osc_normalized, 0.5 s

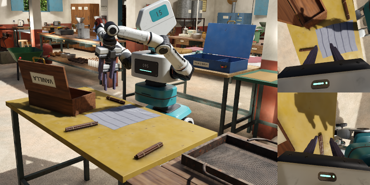R 271 -210 876, 0 -2 -100, -97 22 0, 54. L 556 85 1045, -5 -24 -97, -98 19 0, 54. Base. Camera 1539 1243 1379, -70 -66 -27, -69 73 2

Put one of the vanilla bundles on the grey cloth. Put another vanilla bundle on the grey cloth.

[0.101, 0.444, -0.077, 0.002, 0.011, 0.332, 0.16, 0.184, 0.016, -0.193, -0.108, -0.001, 0.564, 0.16, 0.000, 0.000, 0.000]
